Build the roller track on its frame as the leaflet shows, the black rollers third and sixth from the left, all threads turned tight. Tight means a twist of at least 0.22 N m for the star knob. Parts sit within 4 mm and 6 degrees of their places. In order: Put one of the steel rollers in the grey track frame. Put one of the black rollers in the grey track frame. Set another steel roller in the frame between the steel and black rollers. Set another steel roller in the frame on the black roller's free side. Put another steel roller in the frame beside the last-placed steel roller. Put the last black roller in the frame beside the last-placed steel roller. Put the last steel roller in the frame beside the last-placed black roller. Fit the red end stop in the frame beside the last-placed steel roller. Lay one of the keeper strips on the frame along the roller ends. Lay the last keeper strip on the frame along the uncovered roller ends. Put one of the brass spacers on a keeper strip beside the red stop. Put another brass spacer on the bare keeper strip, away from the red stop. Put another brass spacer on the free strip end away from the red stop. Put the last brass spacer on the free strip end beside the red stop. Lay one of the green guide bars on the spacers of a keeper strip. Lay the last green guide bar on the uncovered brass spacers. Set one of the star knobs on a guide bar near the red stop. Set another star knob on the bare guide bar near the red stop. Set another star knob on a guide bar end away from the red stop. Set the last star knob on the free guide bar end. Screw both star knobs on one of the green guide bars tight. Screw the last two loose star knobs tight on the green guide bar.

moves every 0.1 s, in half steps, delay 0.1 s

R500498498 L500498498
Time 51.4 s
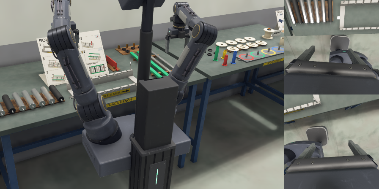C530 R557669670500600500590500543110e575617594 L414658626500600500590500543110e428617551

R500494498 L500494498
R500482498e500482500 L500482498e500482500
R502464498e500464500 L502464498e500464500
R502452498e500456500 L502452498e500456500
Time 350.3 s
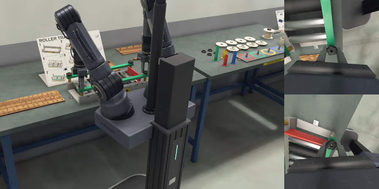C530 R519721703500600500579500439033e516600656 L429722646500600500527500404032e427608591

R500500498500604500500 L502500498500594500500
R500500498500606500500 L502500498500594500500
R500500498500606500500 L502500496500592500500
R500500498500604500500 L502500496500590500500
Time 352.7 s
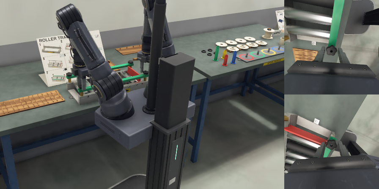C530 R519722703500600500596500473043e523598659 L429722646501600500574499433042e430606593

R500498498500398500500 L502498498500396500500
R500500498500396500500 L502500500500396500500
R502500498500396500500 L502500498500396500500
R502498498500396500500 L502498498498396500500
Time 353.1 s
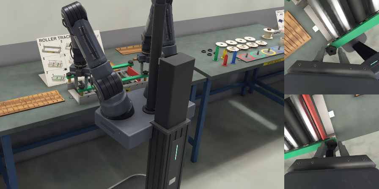C530 R519722703500600500586500551043e535596664 L429722646501600500600499507042e435604595

R502498498500396500500 L502498498500396500500
R500498498500396500500 L500500498500394500500
R500498498500398500500e524502513 L500500498500396500500
R500498498500396500500 L500498500500394500500
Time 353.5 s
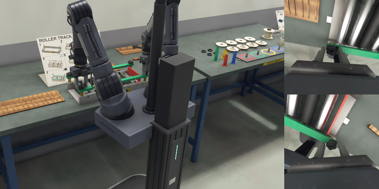C530 R519722703500600500524500597043e543597668 L429722646501600500564500577042e441602598

R502500498500394500500 L502498498500394500500
R502500498502396500500 L502498498500396500500
R502498498502396500500 L502500498500394500500
R500498498500394500500 L500500498500394500500
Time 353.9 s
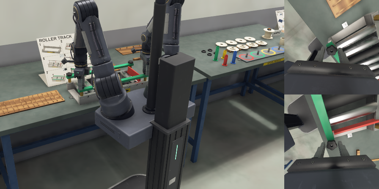C530 R519722703500600500455500590043e547597670 L429722646500600500499500600042e446601601

R500498498500396500500 L500498498500396500500
R500500498500394500500 L500498498500394500500
R502500498500392500500 L500498498500394500500
R500498498500394500500 L500500498500394500500
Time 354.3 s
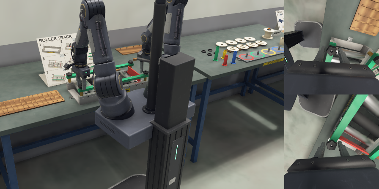C530 R519722703500600500402500520043e552598673 L429722646500600500420500560042e455600607

R500498498500404500500 L502500498500404502500
R500498498500440500500 L502500498500440502500
R500498498500478500500 L500498498500478500500
hold
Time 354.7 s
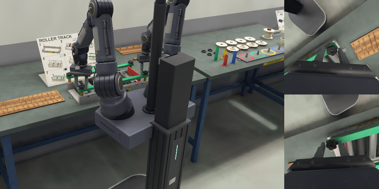C530 R519721703500600500407500464043e553599674 L429722646500600500400500508042e460601610

hold
R502500498500500502486 L502500498500502500486
hold
hold
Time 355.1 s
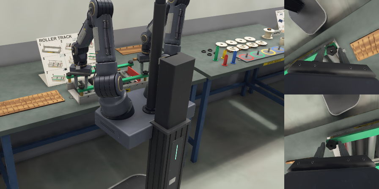C530 R519722703500600500407500463043e554599674 L429722646500600500400500508042e460601610

hold
hold
hold
hold
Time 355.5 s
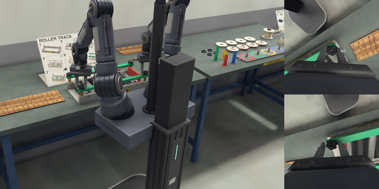C530 R519722703499600500407499463035e554599674 L429722646500600500400500508033e460601610

L500498498500500500495
R500498498500508500500e490498496 L500498498500508500500
R500498498500546500495 L500498498500544500500
R500498498500586500500 L500498498500584500500
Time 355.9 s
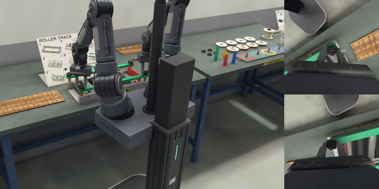C530 R519722703499600500405499469033e552598673 L429722646500600500401500514032e459601609

R500498498500604500500 L500498498500604500500
R500498498500606500500 L502498498500608500500
R500498498500608500500 L502498498500606500500
R500498498500606500500 L502498498500604500500
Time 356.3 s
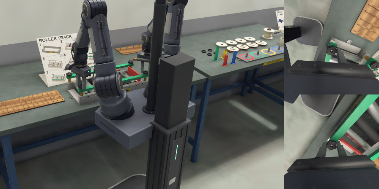C530 R519722703500600500411499545033e550598672 L429722646500600500439500580032e451601604

R500498498500604500500e476496489 L502498498500606500500
R502498498500606500500 L502498498500606498500
R502498498500606500500 L502500498500604498500
R502498498500608500500 L502500498500606500500
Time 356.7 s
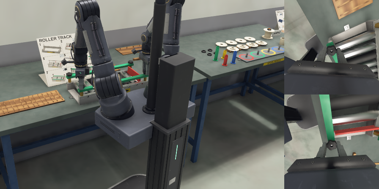C530 R519722703500600501460499592033e547597670 L429722646500600500505500600032e446601601

R502498498500606500500 L502500498500606500500
R500498498500604500500e462498485 L502500498500606500500
R500498498500606500500 L502500498500606500500
R500498498500606500500 L502500498500606498500
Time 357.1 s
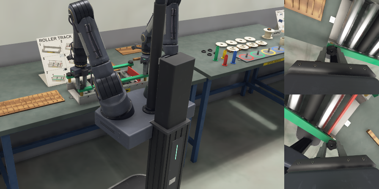C530 R519722703500600500548499588033e538596666 L429722646500600500582500557032e438603597

R502498498500606500500 L502500498500606500500
R502498496500606500500e451504479 L502500498500606500500
R502500496500604500500 L502500498500604500500
R500500496500604500500 L500500498500604500500
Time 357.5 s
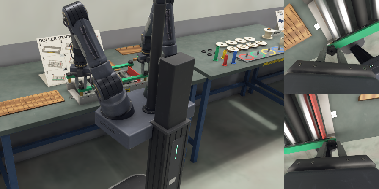C530 R519722703500600500597500525033e528597662 L429722646500600500598500480032e433605594

R500500496500606500500 L500500498500606500500
R500500496500606500500 L500500498500606500500
R500500496500604500500e439520476 L502500498500604500500
R500500496500604500500 L502500498500606500500
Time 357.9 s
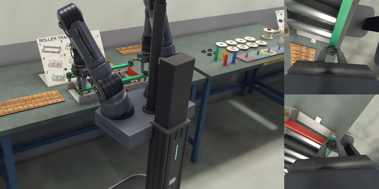C530 R519722703500600500585500447033e516600657 L429722646500600500554500416032e428607592

R500500496500606500500 L500500498500608500500
R500500496500606500500 L500500498500608500500
R500500498500604500500 L500500498500604500500
R500500498500606500500 L500500498500606500500
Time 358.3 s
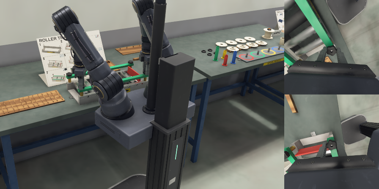C530 R519722703500600500520500402033e502606652 L429722646500600500476500403032e423610589

R500500498500604500500 L500500498500604500500
R500500498500600500510e440544482 L500500498500600500510
R500498498500560500500 L500500498500560500500
L500500498500520500500
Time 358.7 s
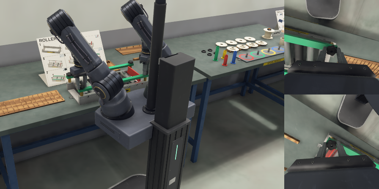C530 R519722703500600500454500411033e493613649 L429722646500600500420500440032e419613588

R500498498500502500500 L502498498
R504500498500492500500 L502498498500492500500
R504500498500454500500 L502498498500454500500
R502500498500414500500 L504500500500414500500
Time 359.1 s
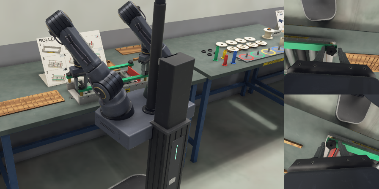C530 R519722703500600500451500413043e494612649 L429722646500600500418500442042e420612587

R502500498500396500500 L504498500500396500500
R502500500500394500500 L502498498500396500500
R502498500500394500500 L500498500500396500500
R502498498500394500500e557470522 L502498500500394500500
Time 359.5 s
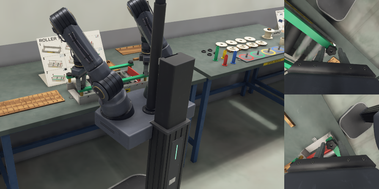C530 R519722703500600500517500401043e503606652 L429722646500600500472500404042e423610589

R502498498500396500500 L502498498500394500500
R502500498500396500500 L502500498500394500500
R502500498500396500500 L502500498498394500500
R502498498500394500500 L502498500498394500500
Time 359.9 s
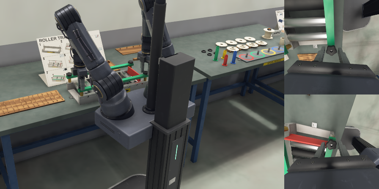C530 R519722703500600500588500453043e520599658 L429722646501600500558500419042e429607592

R502498500500394500500 L500498500500394500500
R502498500500394500500 L500498498500392502500
R500498498500394500500e543496519 L502498498500394500500
R500500498500396500500 L502498498500396500500
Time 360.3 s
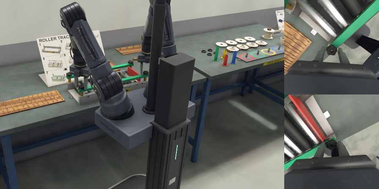C530 R519722703500600500598500522043e530597662 L429722646500600500597500477042e433605594

R500500498500396500500 L502500498500394500500
R502498498500394500500 L502500498500394500500
R502498498500396500500 L502498498500396500500
R502498498500396500500 L500498498500396500500
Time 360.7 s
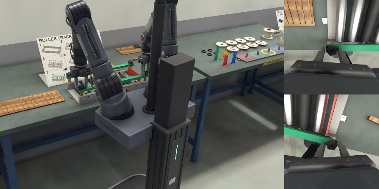C530 R519722703500600500543500590043e541597668 L429722646500600500578500562042e439602598

R500498498500394500500 L500500500500394500500
R500500498500394500500e518504511 L500500500500394500500
R500500500500394500500 L502498498500394500500
R500498498500394500500 L502498496500392500500
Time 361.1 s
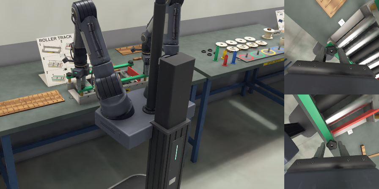C530 R519722703500600500465500594043e547598671 L429722646500600500510500599042e446601601

R502498498500394500500 L502500498500392500500
R502500498500396500500 L500500498500396500500
R500498498500394500500 L500498498500394500500
R500498498500392500500 L500498498500394500500
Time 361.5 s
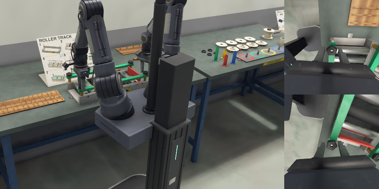C530 R519722703500600500408500539043e551598673 L429722646500600500434500575042e453601606

R502498498500396500500 L500500498500396500500
R500500498500404502500 L500500498500404502500
R500500498500438502500 L502498498500438502500
R500498498500478500500 L502498498500480500500
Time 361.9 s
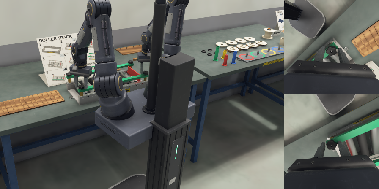C530 R519722703500600500406500467043e553599674 L429722646500600500401500512042e461601610

hold
L498500498500500500500
R502500498500502500486 L500500498500500500486
hold
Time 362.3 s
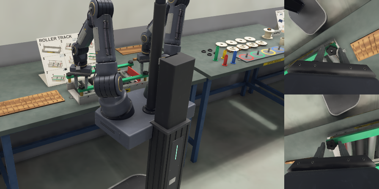C530 R519722703500600500407500463043e553599674 L429722646500600500400500507042e461601610

hold
hold
hold
hold
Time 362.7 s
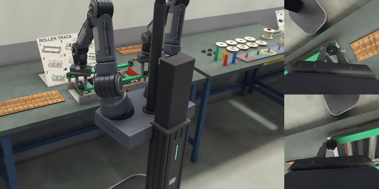C530 R519722703500600500407500463033e553599674 L429722646500600500400500508033e460601610

R500498498500508500495 L500498498500508500495
R500498498500544500500e490496494 L500498498500546500500
R500498498502584500500 L500498498500586500500
R500498498500604500500 L502498498500602500500
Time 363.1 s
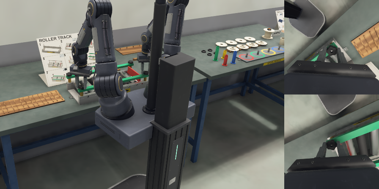C530 R519722703500600500400500495033e552599673 L429722646500600500408500540032e457601608

R500498498500606500500 L502498498500604500500
R500498498500604500500 L502498498500604500500
R500498498500606500500 L502498498500606500500
R500498498500606500500e476494489 L502498498500606498500
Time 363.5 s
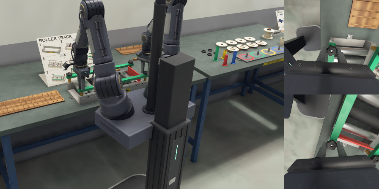C530 R519722703500600500421500562033e550598672 L429722646499600500456500590032e451601605

R500498498500606500500 L502498498500606498500
R500498498500606498500 L502498498500606500500
R500498498500606500500 L502498498500606500500
R500498498500608500500 L502498498500608500500
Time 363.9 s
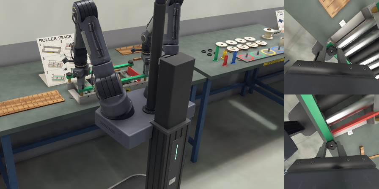C530 R519722703500600500490500600033e545597670 L429722646500600500535500594032e444602601

R500498498500606500500e464498483 L502498498500604500500
R500498498500608500500 L502498496500606500500
R500498498500606500500 L502498496500606500500
R500498498500606500500 L502498496498606500500
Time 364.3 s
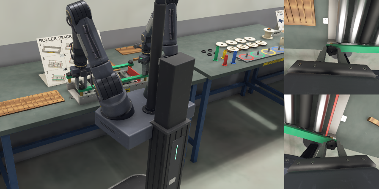C530 R519722703500600500565500576033e538597666 L429722646500600500592500540032e438603597

R500498498500606500500 L502498496500606500500
R500498498500606500500e445504478 L502498496500606500500
R500498498500606500500 L500498496500606500500
R500498498500604500500 L500498496500606500500
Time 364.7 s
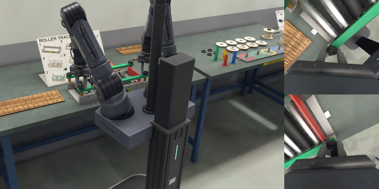C530 R519722703500600500600500494033e525598661 L429722646500600500588500452032e431606593

R502498498500604500500 L500498496498604500500
R502498498500604500500 L500498496500604500500
R502498498500606500500 L500498496500606500500
R500498498500604500500 L500498496500604500500
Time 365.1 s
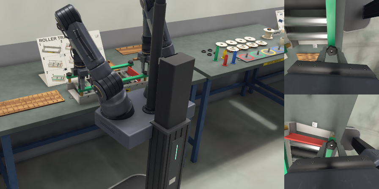C530 R519722703500600500565500424033e514601656 L429722646500600500526500404032e426608591

R500498498500606498500e429532476 L500500498500606500500
R500498498500604498500 L500500498500606500500
R500498498500606500500 L500500498500608500500
R500498498500606500500e435544480 L500500498500608500500
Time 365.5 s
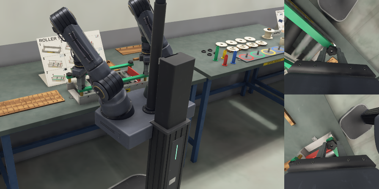C530 R519722703500600500491500400033e500608651 L429722646500600500449500414032e421611589

R500498498500600500510 L500500498500600500510
R500498498500562500500 L500498498500562500500
hold
R500498498500502500500
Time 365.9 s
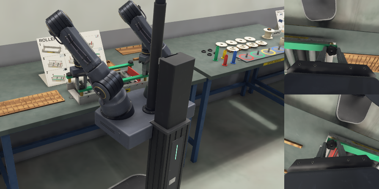C530 R518722703500600500446500416043e492614649 L429722646500600500415500448038e418613588

hold
R504500498 L502500498
R504500498500492500500 L502500498500492500500
R504500498500454500500 L502500498500456500500
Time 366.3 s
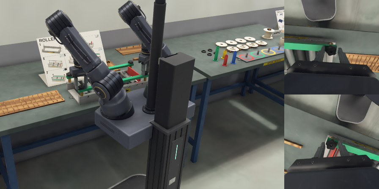C530 R519722703500600500448500415043e492613649 L429723646500600500416500446042e419613588

R502500498500414500500 L502498500500416500500
R502498498500396500500 L504498500500396500500
R502498498500392500500 L504498500500392502500
R502498500500394500500 L502498500500392502500
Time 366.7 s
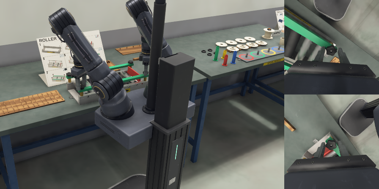C530 R519722702500600500517500401043e504605653 L429723646500600500471500404042e423610590

R502500500500394500500 L502498498500392500500
R502500500500394500500e555478522 L502498498500394500500
R502498498500394500500 L502498498500394500500
R502498498500394500500 L500498500500394500500
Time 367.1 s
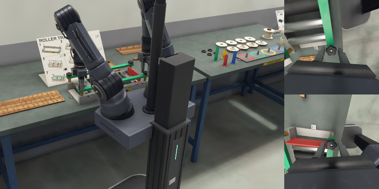C530 R519722703500600500583500445043e517600658 L429722646500600500551500414042e428607592

R502498498500396500500 L500498500500396500500
R500498500500396500500 L502498498500396500500
R500500500500396500500 L502498498500394500500
R502500498500396500500 L502500498500394500500
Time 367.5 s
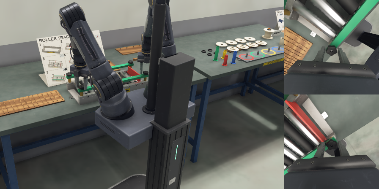C530 R519722703500600500598500521043e529597663 L429722646501600500597500476042e433605594

R502498498500394500500 L500500498500392500500
R502498498500396500500e536498517 L502500498500396500500
R500498498500394500500 L502498498500394500500
R500498498500392500500 L500498498500392500500
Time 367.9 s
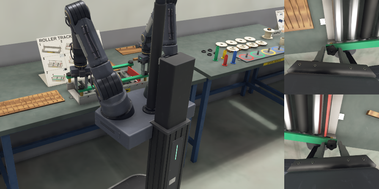C530 R519722703500600500560500580043e537597666 L429723646500600500589500545042e437603596

R502500498500396500500 L500498500500396500500
R502500498500394500500 L502500500500394500500
R500498498500394500500 L502500498500394500500
R500498498500394500500 L502498496500394500500
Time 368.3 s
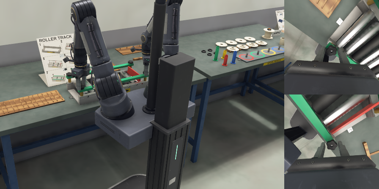C530 R519722703500600500473500596043e546597671 L429723646500600500518500598042e444602601

R502498498500396500500 L500498498500396500500
R502498498500394500500 L500500498500392500500
R500500498500396502500e510502504 L500500498500396500500
R500500498500394502500 L502498498500396500500
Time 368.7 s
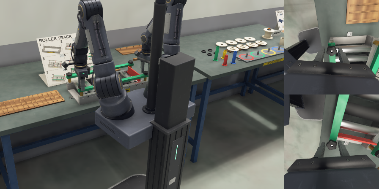C530 R519722703500600500412500548043e550598673 L429723646500600500442500581042e451601605

R500498498500396500500 L500498498500396500500
R500498498500394500500 L500500498500394500500
R500498498500402500500 L500500500500402500500e529502521
R502498498500440500500 L502498498500440500500
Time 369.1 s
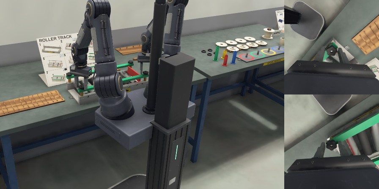C530 R519722703500600500402500481043e552599674 L429723646500600500403500525042e457601609

R500498498500478500500 L502498498500480500500
R500500498
hold
R500498498500502500486 L500500498500500502486
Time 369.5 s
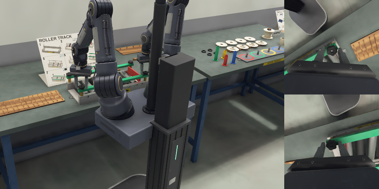C530 R519722703500600500407500463043e552599674 L429722646500600500400500508042e460601610

hold
hold
L500498498
hold
